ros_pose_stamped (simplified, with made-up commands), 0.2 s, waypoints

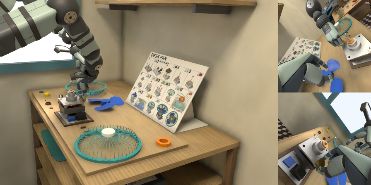R 480 37 102, 0 0 -100, -2 100 0, 9, tips 12 25 104, 13 57 105, 5 36 61, -8 34 54. L 533 165 163, 0 0 -100, -49 87 0, 14, tips 13 -21 105, 13 -58 106, 5 -37 62, -8 -34 55. Base. Camera 124 -1003 469, 50 81 -30, 86 -51 4
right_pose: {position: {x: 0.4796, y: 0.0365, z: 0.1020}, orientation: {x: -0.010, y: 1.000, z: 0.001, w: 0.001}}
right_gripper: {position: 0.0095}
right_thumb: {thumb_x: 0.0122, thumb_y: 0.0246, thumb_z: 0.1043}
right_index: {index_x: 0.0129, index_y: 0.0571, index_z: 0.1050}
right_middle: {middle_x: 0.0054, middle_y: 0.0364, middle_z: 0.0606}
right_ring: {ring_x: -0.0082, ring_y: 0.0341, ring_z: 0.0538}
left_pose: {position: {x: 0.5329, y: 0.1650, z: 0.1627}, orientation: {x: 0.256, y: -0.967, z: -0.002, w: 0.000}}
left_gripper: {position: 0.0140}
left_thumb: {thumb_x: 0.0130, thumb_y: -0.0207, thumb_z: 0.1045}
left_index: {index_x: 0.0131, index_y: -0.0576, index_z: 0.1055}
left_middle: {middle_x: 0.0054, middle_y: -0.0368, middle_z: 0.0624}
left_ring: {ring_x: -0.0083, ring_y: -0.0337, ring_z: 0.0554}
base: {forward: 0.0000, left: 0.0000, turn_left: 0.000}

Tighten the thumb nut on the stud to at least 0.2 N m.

right_pose: {position: {x: 0.4784, y: 0.0365, z: 0.1023}, orientation: {x: 0.155, y: 0.988, z: 0.000, w: -0.001}}
right_gripper: {position: 0.0000}
right_thumb: {thumb_x: 0.0130, thumb_y: 0.0361, thumb_z: 0.1008}
right_index: {index_x: 0.0139, index_y: 0.0462, index_z: 0.1025}
right_middle: {middle_x: 0.0054, middle_y: 0.0368, middle_z: 0.0578}
right_ring: {ring_x: -0.0082, ring_y: 0.0345, ring_z: 0.0518}
left_pose: {position: {x: 0.5324, y: 0.1648, z: 0.1631}, orientation: {x: 0.256, y: -0.967, z: -0.002, w: 0.000}}
left_gripper: {position: 0.0137}
left_thumb: {thumb_x: 0.0130, thumb_y: -0.0208, thumb_z: 0.1045}
left_index: {index_x: 0.0131, index_y: -0.0575, index_z: 0.1055}
left_middle: {middle_x: 0.0054, middle_y: -0.0369, middle_z: 0.0626}
left_ring: {ring_x: -0.0083, ring_y: -0.0338, ring_z: 0.0547}
